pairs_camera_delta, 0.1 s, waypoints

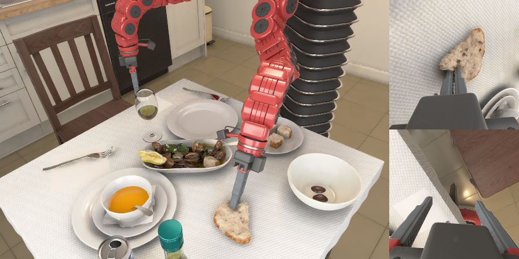R -222 -165 1207, 6 79 61, -20 -59 78, 80. L 99 181 777, -23 95 21, -52 7 -85, 2. Camera 641, -6 -79 -61

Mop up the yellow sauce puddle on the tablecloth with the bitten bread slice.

R: position x=-1 y=+0 z=+0 rotation rx=-0.1 ry=+0.0 rz=+0.0 | L: position x=-5 y=-4 z=+7 rotation rx=-0.4 ry=+0.2 rz=+0.4 grip=+4
